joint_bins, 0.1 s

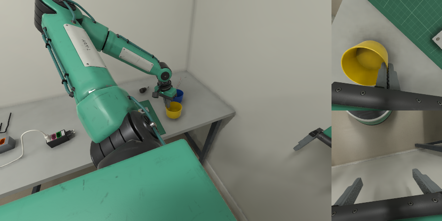R joints 107 10 -100 87 -72 83 -104, 566 59 164, -3 2 -100, 3 100 2, 110. L joints 30 122 -60 123 102 -47 35, 314 591 55, 13 -1 -99, -49 87 -7, 2. Torso joints 559. Camera 86 79 535, 28 67 -68, 92 -39 0

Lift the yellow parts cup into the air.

123 126 130 129 132 124 138 255 130 131 135 129 134 121 127 1 128
